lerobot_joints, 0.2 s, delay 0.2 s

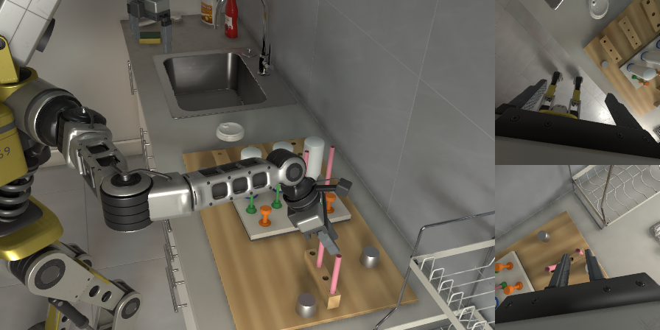R joints 73 115 -77 91 -100 62 35, 267 -719 199, 30 -42 -86, -81 -59 0, 29. L joints 134 0 -102 66 -46 98 -115, 401 -50 396, 0 0 -100, 0 -100 0, 110. Torso joints 384. Base. Camera -454 -1072 949, 63 51 -58, 64 -77 2
{"right_j1.pos": 73.3, "right_j2.pos": 115.1, "right_j3.pos": -76.5, "right_j4.pos": 91.0, "right_j5.pos": -100.4, "right_j6.pos": 62.0, "right_j7.pos": 35.2, "right_grip.pos": 26, "left_j1.pos": 133.5, "left_j2.pos": -0.2, "left_j3.pos": -101.8, "left_j4.pos": 66.4, "left_j5.pos": -45.7, "left_j6.pos": 97.8, "left_j7.pos": -114.8, "left_grip.pos": 100, "t1.pos": 384.1, "forward.pos": 0.0, "left.pos": 0.0, "turn_left.pos": 0.0}

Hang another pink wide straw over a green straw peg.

{"right_j1.pos": 73.0, "right_j2.pos": 115.2, "right_j3.pos": -78.1, "right_j4.pos": 91.3, "right_j5.pos": -100.6, "right_j6.pos": 60.3, "right_j7.pos": 35.9, "right_grip.pos": 26, "left_j1.pos": 133.5, "left_j2.pos": -0.2, "left_j3.pos": -101.8, "left_j4.pos": 66.4, "left_j5.pos": -45.7, "left_j6.pos": 97.9, "left_j7.pos": -114.8, "left_grip.pos": 100, "t1.pos": 384.1, "forward.pos": 0.0, "left.pos": 0.0, "turn_left.pos": 0.0}
